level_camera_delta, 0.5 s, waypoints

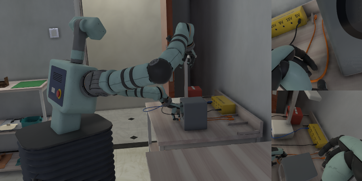R 227 244 1273, -25 96 13, 74 10 66, 37, tips 13 5 95, 13 74 96, 5 37 62. L 218 570 1413, 14 93 -35, -93 0 -37, 12, tips 14 -22 90, 15 -57 92, 5 -37 63. Base. Camera 574, -2 26 97, 100 6 0

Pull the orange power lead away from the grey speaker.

R500500500m500500500 L499508500500500500498t500498500i500502500m500500500 B500500500
